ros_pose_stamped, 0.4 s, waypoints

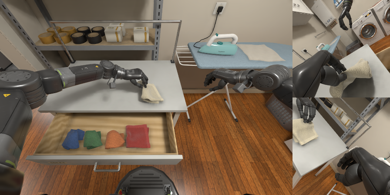R 495 -318 974, 21 12 -97, 86 46 24, 18, tips 15 31 125, 21 63 126, 4 63 125, -13 63 122, -27 65 109. L 564 12 910, 8 -45 -89, -14 88 -46, 3, tips 15 -36 125, 22 -53 126, 4 -53 126, -12 -46 121, -28 -49 109. Base. Head 0 49. Camera 88 -2 1385, 63 0 -77, 0 -100 0
right_pose: {position: {x: 0.4946, y: -0.3183, z: 0.9735}, orientation: {x: 0.511, y: 0.851, z: 0.105, w: 0.061}}
right_gripper: {position: 0.0175}
right_thumb: {thumb_x: 0.0152, thumb_y: 0.0305, thumb_z: 0.1246}
right_index: {index_x: 0.0214, index_y: 0.0630, index_z: 0.1258}
right_middle: {middle_x: 0.0044, middle_y: 0.0630, middle_z: 0.1252}
right_ring: {ring_x: -0.0125, ring_y: 0.0635, ring_z: 0.1218}
right_little: {little_x: -0.0272, little_y: 0.0655, little_z: 0.1095}
left_pose: {position: {x: 0.5643, y: 0.0120, z: 0.9101}, orientation: {x: -0.078, y: 0.969, z: -0.235, w: 0.022}}
left_gripper: {position: 0.0025}
left_thumb: {thumb_x: 0.0148, thumb_y: -0.0356, thumb_z: 0.1251}
left_index: {index_x: 0.0220, index_y: -0.0532, index_z: 0.1264}
left_middle: {middle_x: 0.0044, middle_y: -0.0530, middle_z: 0.1261}
left_ring: {ring_x: -0.0121, ring_y: -0.0460, ring_z: 0.1205}
left_little: {little_x: -0.0276, little_y: -0.0488, little_z: 0.1089}
base: {forward: 0.0000, left: 0.0000, turn_left: 0.000}
head: {pan: -0.001, tilt: 0.849}

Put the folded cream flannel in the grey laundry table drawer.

right_pose: {position: {x: 0.4946, y: -0.3182, z: 0.9735}, orientation: {x: 0.511, y: 0.851, z: 0.105, w: 0.061}}
right_gripper: {position: 0.0172}
right_thumb: {thumb_x: 0.0153, thumb_y: 0.0305, thumb_z: 0.1246}
right_index: {index_x: 0.0212, index_y: 0.0625, index_z: 0.1256}
right_middle: {middle_x: 0.0042, middle_y: 0.0626, middle_z: 0.1252}
right_ring: {ring_x: -0.0125, ring_y: 0.0641, ring_z: 0.1217}
right_little: {little_x: -0.0277, little_y: 0.0656, little_z: 0.1094}
left_pose: {position: {x: 0.5597, y: 0.0118, z: 0.9299}, orientation: {x: -0.070, y: 0.970, z: -0.230, w: 0.019}}
left_gripper: {position: 0.0000}
left_thumb: {thumb_x: 0.0171, thumb_y: -0.0565, thumb_z: 0.1176}
left_index: {index_x: 0.0202, index_y: -0.0405, index_z: 0.1214}
left_middle: {middle_x: 0.0046, middle_y: -0.0470, middle_z: 0.1233}
left_ring: {ring_x: -0.0116, ring_y: -0.0451, ring_z: 0.1206}
left_little: {little_x: -0.0275, little_y: -0.0488, little_z: 0.1089}
